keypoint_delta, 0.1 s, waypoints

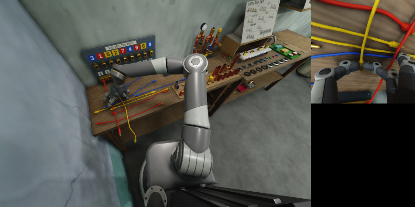R -281 677 510, -29 95 9, -76 -17 -63, 5, tips 0 -20 158, 30 97 175, 0 9 161, -30 96 176. Base. Camera 692, 0 83 56, 100 0 0

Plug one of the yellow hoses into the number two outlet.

R499502499497498500505500507t500503499i500520488m500505498r500522486 B500500500
